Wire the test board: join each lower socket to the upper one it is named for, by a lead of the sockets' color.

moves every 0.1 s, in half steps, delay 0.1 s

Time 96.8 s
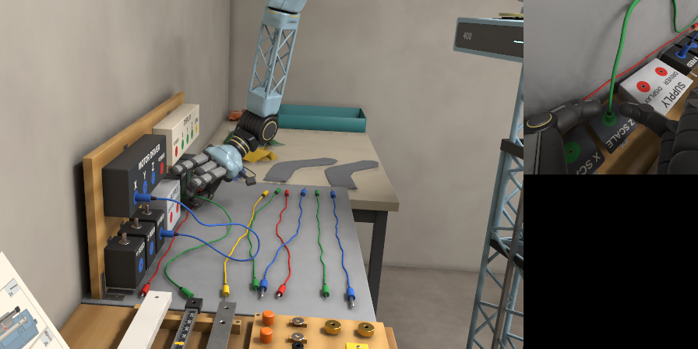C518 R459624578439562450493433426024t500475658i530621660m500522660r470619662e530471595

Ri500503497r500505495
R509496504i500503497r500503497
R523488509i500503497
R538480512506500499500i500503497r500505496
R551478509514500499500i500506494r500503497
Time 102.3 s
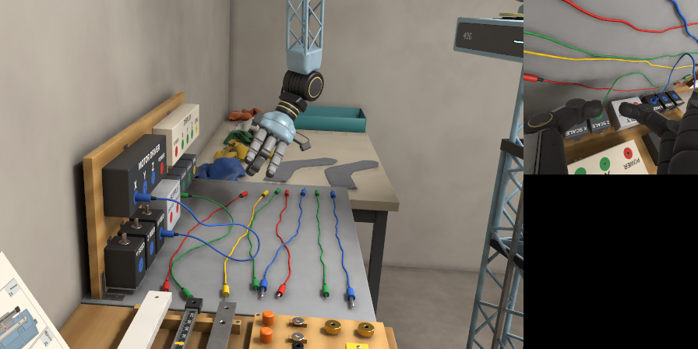C518 R499606582453580463513465407023t500476658i530624658m500522660r470624657e535438582

R553480408504504499500
R540484403502504500500
R524492396
R511496395
R501498393498500500500
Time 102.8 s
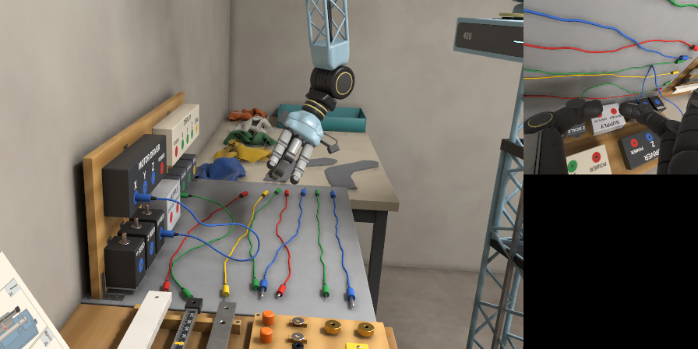C518 R512601558451581468509468406023t500476658i530624658m500522660r470624657e536432561

R496500392
R492502393496500499500
R492502393
R491502395496500501500
R490502394
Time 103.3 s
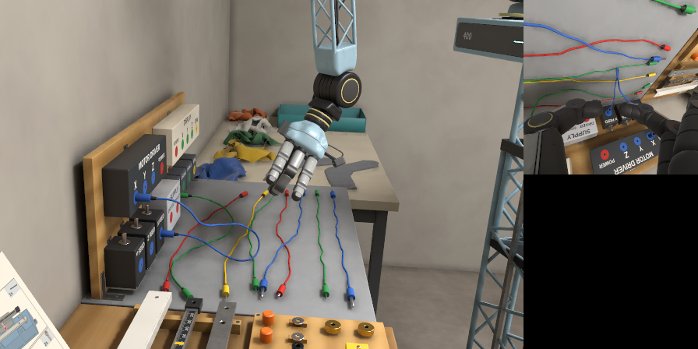C518 R511601529451580466508465407023t500476658i530624658m500522660r470624657e539431541

R492502393498500498500
R492502393496500499500
R493502395
R491502395
R489502396496500501500
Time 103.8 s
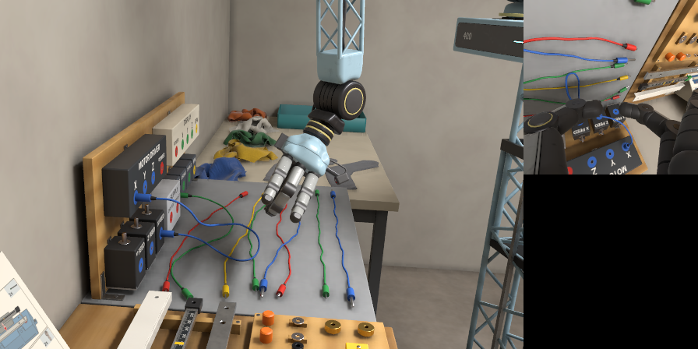C518 R508602500452580464508463408023t500476658i530624658m500522660r470624657e544432523

R485504399
R475506405496500499500
R464508414496498499500
R450514431496498499500
R437518449496500501500e481534508
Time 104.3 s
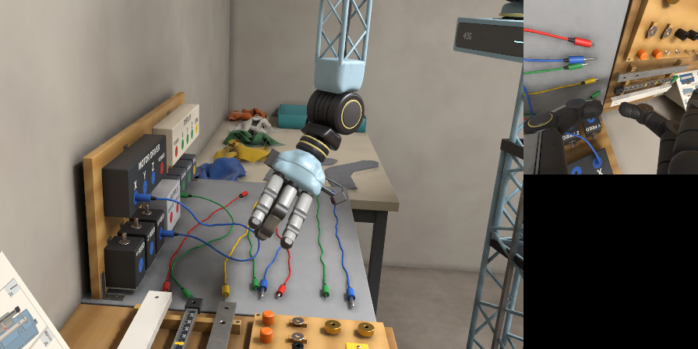C518 R502604474452579461508460409023t500476658i530624658m500522660r470624657e549435510

R426518474494500501500e471536527
R423518495e466538540
R422518507496500499500e464538549
R423520513496500499500
R427518512496500501500
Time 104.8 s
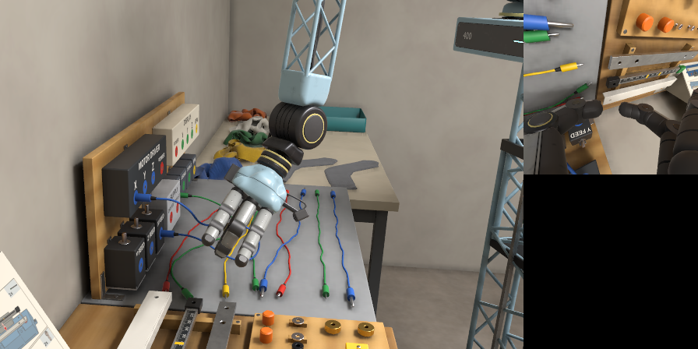C518 R484609467452577459508457410023t500476658i530624658m500522660r470624657e542444516

R435518513496500501500
R461510509
R487502505
hold
hold
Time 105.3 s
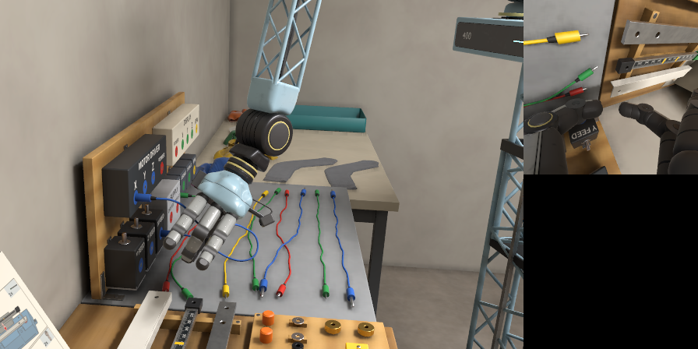C518 R470612470452576457508455411023t500476658i530624658m500522660r470624657e537452525

hold
hold
R483520498489500498500
R465538498479500499500
R460548505479500499500
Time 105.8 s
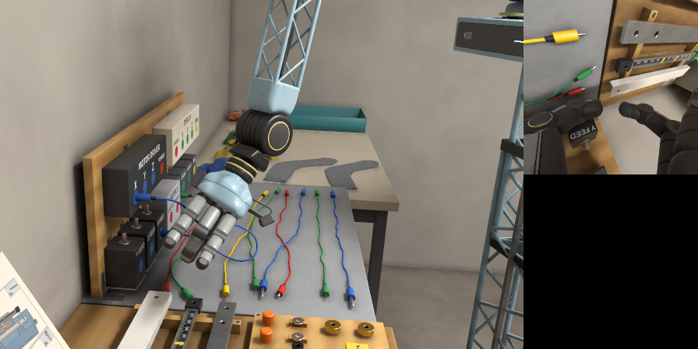C518 R469613469452575455508453412023t500476658i530624658m500522660r470624657e535454528

R472542502483500498500
R489538498
R500532500
R517522502
R533510503
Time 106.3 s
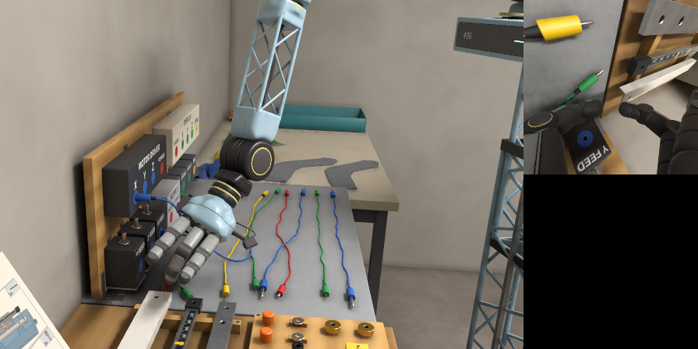C518 R464624469453571447507443418023t500476658i530624658m500522660r470624657e529471541

R544504502
R542498503
R527484502
R512470499500496500500
R502470502504484499500e496474536
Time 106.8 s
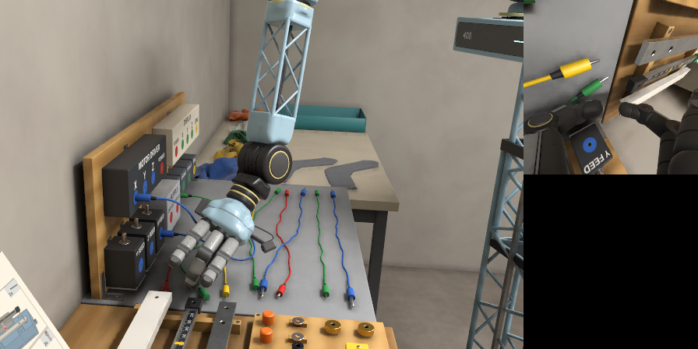C518 R472625470453570447507443418023t500476658i530624658m500522660r470624657e530467538

R499478504510472498500e489488562
R498486509512464497500e487500579
R502492508512464497500e486514593
R502496508510470498500e488524591
R501498506506478499500e492528582
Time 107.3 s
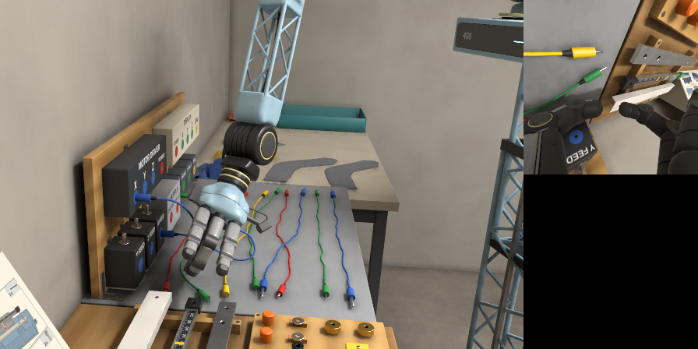C518 R473620470467575443526449418023t500476658i530624658m500522660r470624657e528465552

R501498504504482499500
R503500503504484499500e496560610
R501498506506484501500
R499496506506482501500e512606635
R497494507505480503500
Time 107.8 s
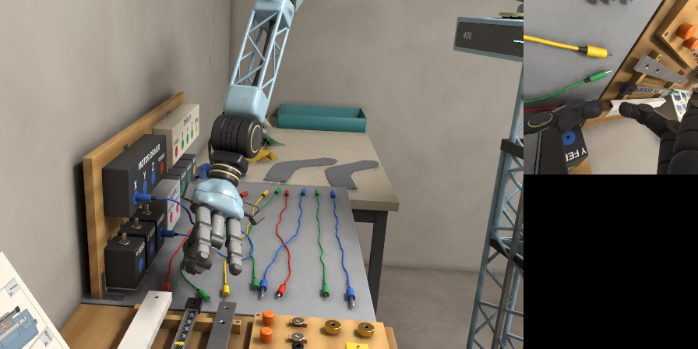C518 R474620472477579443540455420023t500476658i530624658m500522660r470624657e527476575

R500496508504478501500
R503496505506474501500
R505500505511468502500
R504498507512464506500
R504500507512464506500
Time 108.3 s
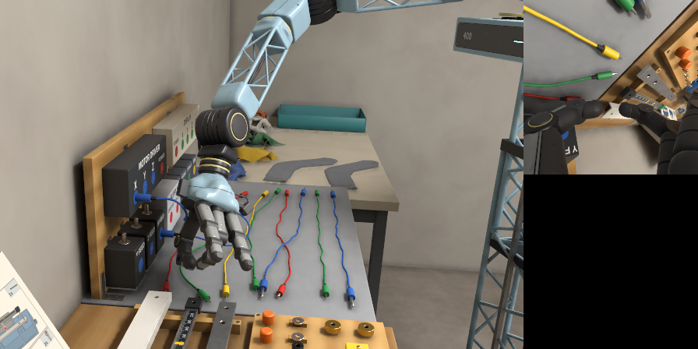C518 R475619474489583445559461429023t500476658i530624658m500522660r470624657e531496594

R504500507512464506500
R504500507512462506500
R503498505512462508500
R504498507512464508500e496504480
R503498505512464510500e495502479
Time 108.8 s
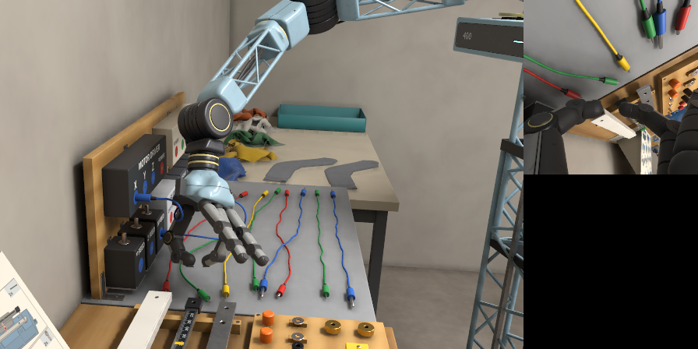C518 R476619476502588453582472450023t500476658i530624658m500522660r470624657e532501593

R504500507510464510500
R504500507510464510500
R504498509510464510500
R506496507509464512500
R506498507507464513500
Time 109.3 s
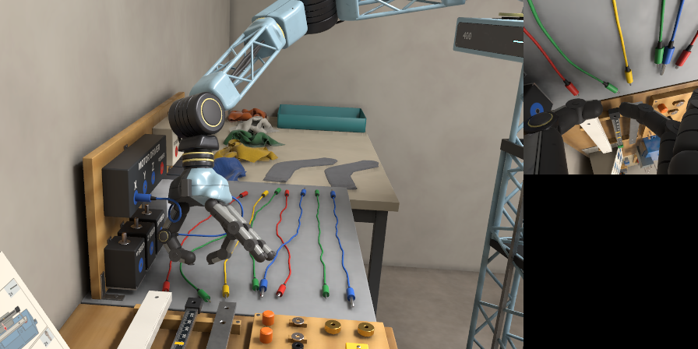C518 R477618478508593463596483479023t500476658i530624658m500522660r470624657e530501588

R504498509507464513500e495496489
R502498510507464513500e499496494
R504498509507464513500
R504498507505464513500
R503498505502474510500
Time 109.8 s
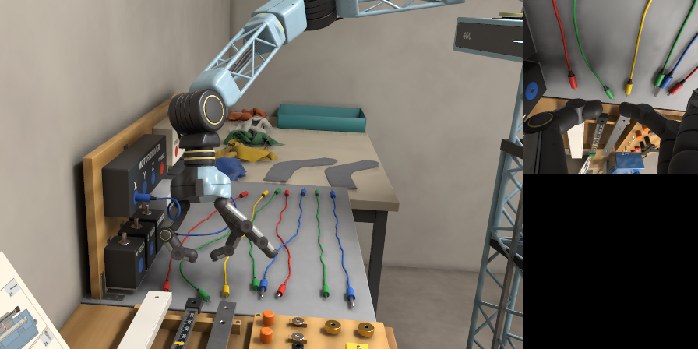C518 R478618481508595471599495512023t500476658i530624658m500522660r470624657e530499586

hold
hold
hold
hold
hold
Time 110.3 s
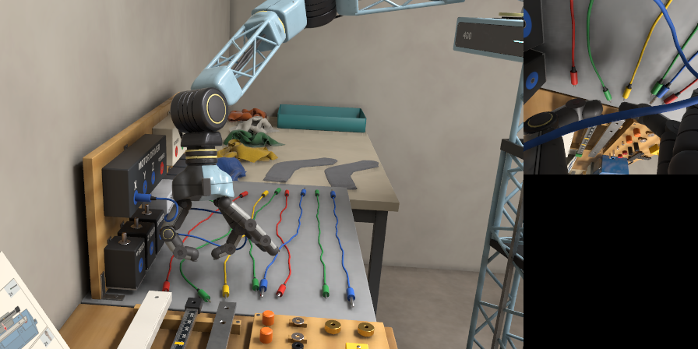C518 R478618481507596473597499523023t500476658i530624658m500522660r470624657e530497586

hold
hold
hold
R500500500
hold
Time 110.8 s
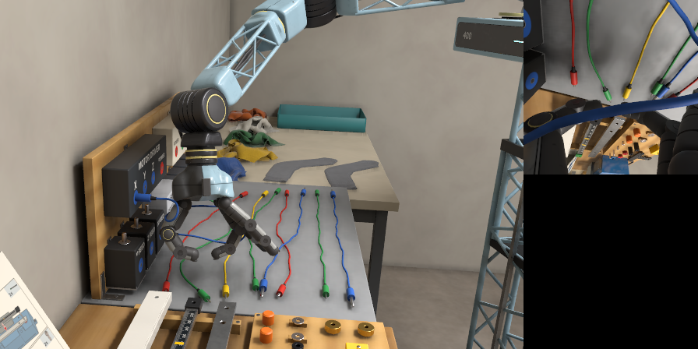C518 R478618481507596473597499523023t500476658i530624658m500522660r470624657e530497586

hold
hold
hold
hold
R497518495500484500500
R494538491500468500500
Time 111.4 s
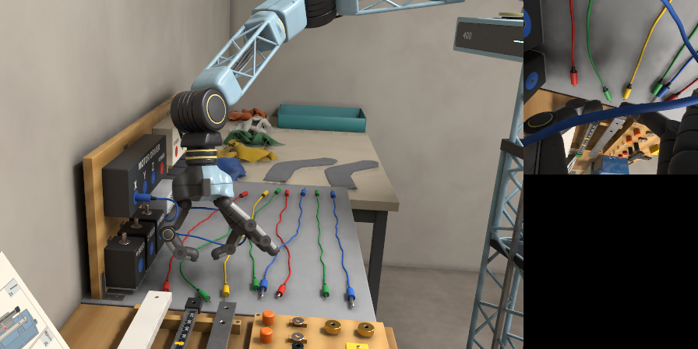C518 R478618481507596473597499523023t500476658i530624658m500522660r470624657e530498586

R493548485500464500500
R491546488500466502500e504550456
R498544490500478502500e504542462
R503542493500490502500e505532476
R506528488e502520481
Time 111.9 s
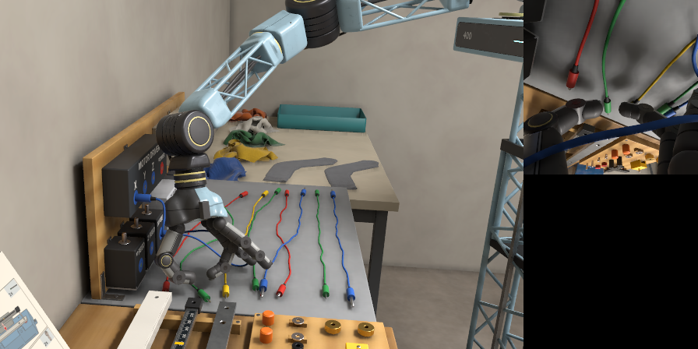C518 R477629479514596476587499549023t500476658i530624658m500522660r470624657e531509576

R508516488
R508508490500500500500
Ri500502498
Ri500499500
R502504498
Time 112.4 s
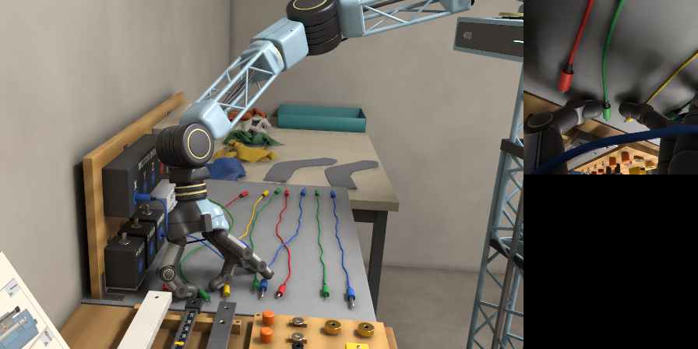C518 R478633477516596477586498551023t500476658i530626655m500522660r470624657e531512573

hold
Ri500495503
Ri500495503
Rt500501500i500499501m500499500
R501506494t500505500m500495500
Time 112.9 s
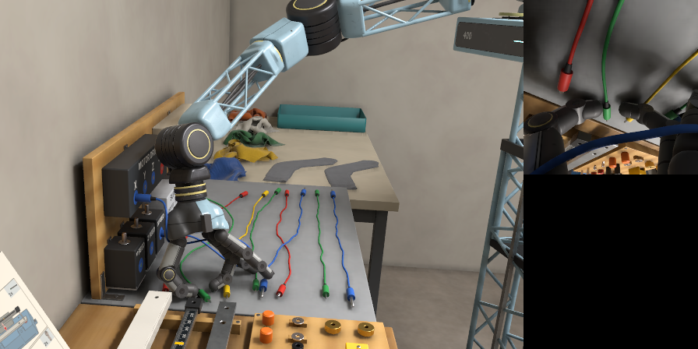C518 R478633477516596478586497551023t500476658i530625657m500522660r470624657e531512572

R500510492
R503510493m500495500
R503510495t500503500i500499501m500496500
Rt500503500m500496500
Rm500495500
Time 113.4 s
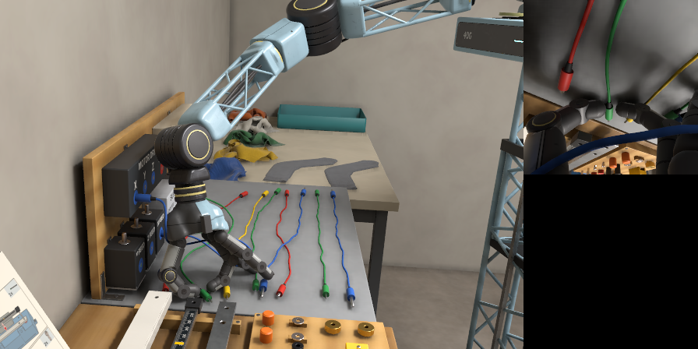C518 R478633476516596478586497551013t500481658i530626655m500517660r470624657e531512571

Rt500503500m500495500
Rt500498500m500499500
Rt500507496i500496504m500487493r500497503
R503506497t500516491i500493507m500475483r500493506
R502492500t500523486i500489509m500466473r500493506
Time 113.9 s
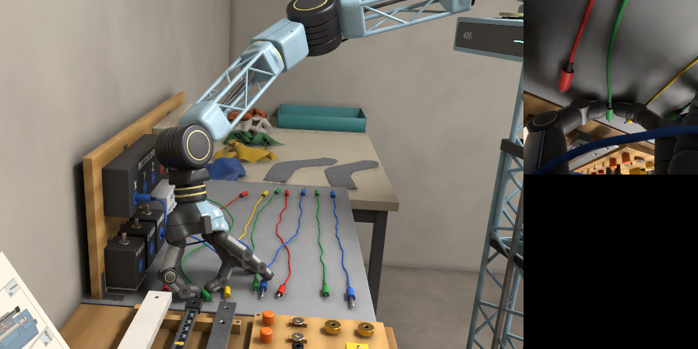C518 R478633476516596478586498551007t500483657i530627655m500513659r470624657e531513571

R500474502t500523485i500490508m500466473r500492506
R497462503i500493506m500465472r500492506
R495458505t500522485i500492506m500465473r500492506
R497472505t500520487i500492506m500469477r500492505
Rt500517490i500492506m500473481r500492505e500498510
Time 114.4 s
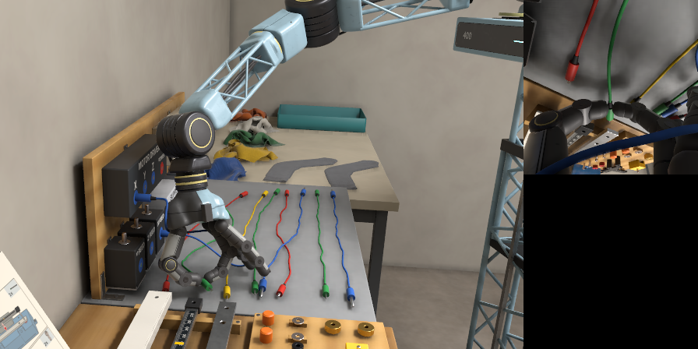C518 R478627477515596477586499550005t500484657i530617663m500512660r470613666e530507575

Rt500515491i500492505m500475483r500492505
Rt500518489i500492505m500472480r500492505
Rt500520487i500492505m500469477r500492505
Rt500522485i500492505m500466473r500494503
R498498500t500524483i500493504m500463469
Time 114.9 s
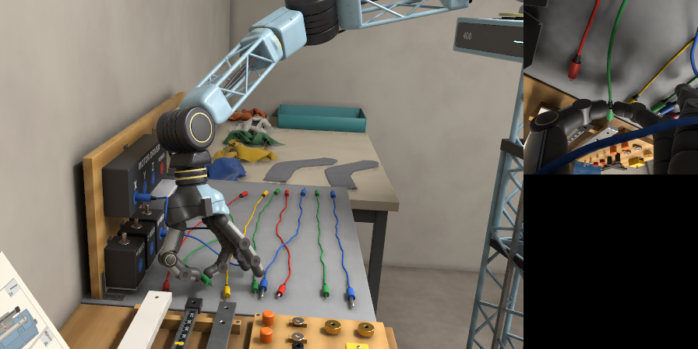C518 R478626477515596477587499550004t500485658i530605672m500512661r470601674e530507576

hold
Rr500498501
Rr500498501
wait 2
R526484508500506498500
R555468516500512498500e498462554
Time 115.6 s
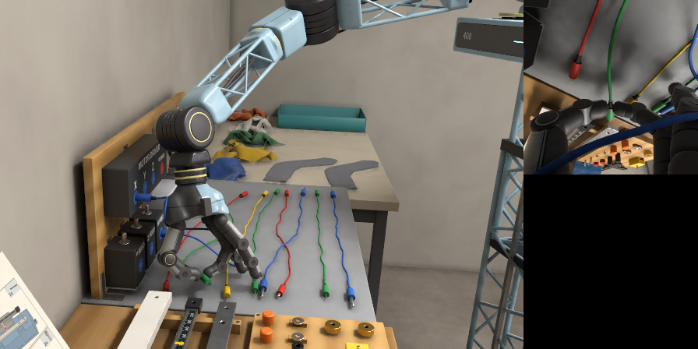C518 R478625477514596477587499550004t500485658i530598675m500513661r470596676e530507576

R579456523502514498500e499448566
R590450527501516496500e501442567
R593448528503518493500e505436567
R591444531502520491500e508436562
R584440534503526487500e509438557
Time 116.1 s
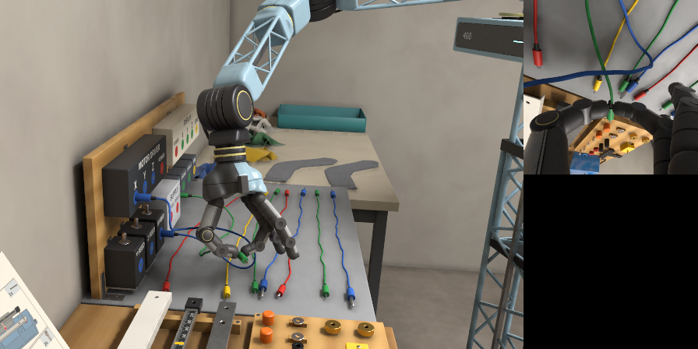C518 R497614483513596476593497537004t500485658i530598675m500513661r470596676e530492592

R577436540505530485500e513438559
R569436544504532483500
R562434546502532481500
R551446552502532481500
R536452560502534481500e530464569
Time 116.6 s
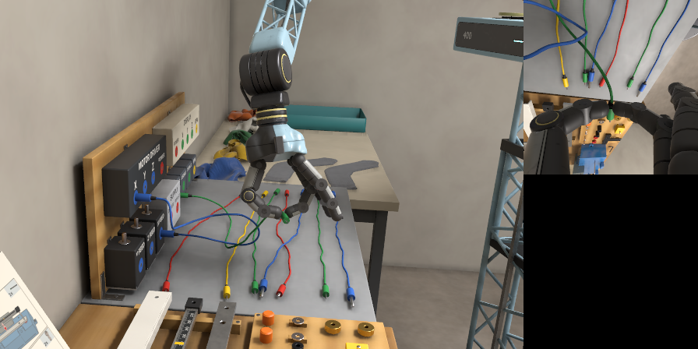C518 R517598493517595474598486511004t500485658i530598675m500513661r470596676e534475608

R524464568502534481500e536478578
R511472575499534480500e538494578
R496482583498534480500e543504581
R485492589496532482500e547508582
R478500595496532484500e554516586
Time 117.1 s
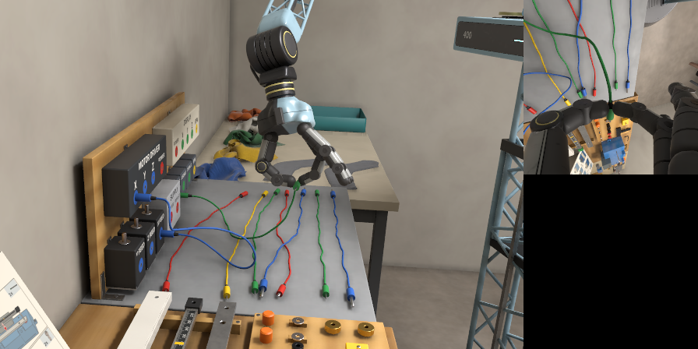C518 R522589512523592468593470479004t500485658i530598675m500513661r470596676e544469628

R473500596496534484500t500521485i500498501m500466473r500498500e558520583
R471502599494534483500t500518488i500495502m500470478r500495502e558524577
R471502599492534483500t500515491i500494503m500474483r500493503e562524576
R471502599493534485500t500512493i500496502m500479487r500494502e566526573
R471504599493534487500i500498500r500499500e564530566
